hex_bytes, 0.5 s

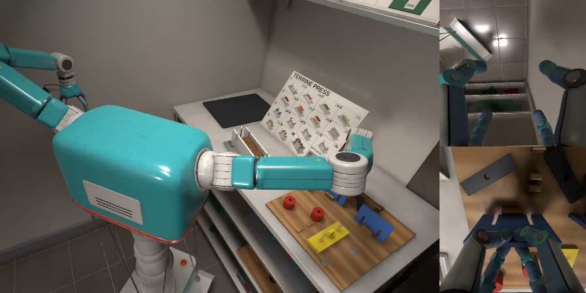R 514 725 730, 0 100 0, -25 0 -97, 10, tips 0 -10 123, 10 0 123, 0 13 123, -13 0 123. L -601 642 1024, 0 100 0, -95 0 30, 89, tips 0 51 123, 51 0 123, 0 -51 123, -51 0 123. Base. Camera 831, 4 62 78, 100 -6 0

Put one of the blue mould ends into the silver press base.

6167095317FF811660FFF80080080080080080080080080080080080080080080080080080049D800800800800800800800800800800800800800800800
